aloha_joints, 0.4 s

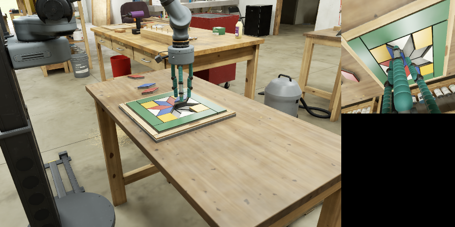R joints 65 -49 58 91 -9 36 -49, 521 -260 55, 0 0 -100, 39 -92 0, 47. Torso joints 880. Base. Camera -8 -1116 451, 44 79 -43, 87 -50 -4
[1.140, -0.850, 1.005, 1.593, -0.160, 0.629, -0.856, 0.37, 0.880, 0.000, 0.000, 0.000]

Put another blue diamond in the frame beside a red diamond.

[1.139, -0.848, 1.027, 1.586, -0.155, 0.611, -0.852, 0.34, 0.880, 0.000, 0.000, 0.000]
